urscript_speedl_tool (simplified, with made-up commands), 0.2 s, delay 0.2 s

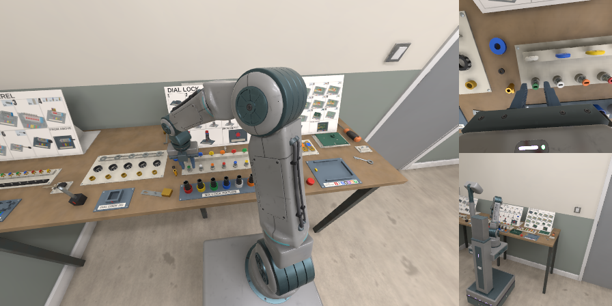R -180 521 422, 0 100 0, 99 0 12, 34. Base. Head -7 46. Camera 562, 0 72 69, 100 0 0

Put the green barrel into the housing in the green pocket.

speedl(in_tool([0.000, -0.003, 0.000, 0.00, 0.00, 0.00]), a=5)
rq_move(255)
set_base([0.000, 0.000, 0.00])
set_head([0.00, 0.00])
